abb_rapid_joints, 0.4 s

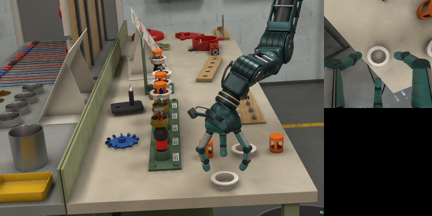R joints -67 36 62 -24 -67 -140, 334 491 70, 0 0 -100, -86 -51 0, 87, tips 0 -52 153, 45 26 153, -45 26 153. Torso joints 696. Base. Camera 346 1665 668, 11 -93 -35, -99 -9 -7
MoveAbsJ [-66.9,36.3,62.2,-24.2,-66.6,-140.4], vmax, fine, tool0;
g_MoveTo 87.4;
Set_thumb [0.0,-52.2,152.8];
Set_index [44.8,25.9,152.6];
Set_middle [-45.0,26.0,152.7];
Set_torso [696.5];
Set_base [0.0,0.0,0.0];

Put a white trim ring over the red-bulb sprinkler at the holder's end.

MoveAbsJ [-66.8,36.5,55.4,-25.6,-60.5,-137.4], vmax, fine, tool0;
g_MoveTo 70.2;
Set_thumb [0.0,-47.7,152.3];
Set_index [38.8,22.4,152.1];
Set_middle [-39.0,22.5,152.2];
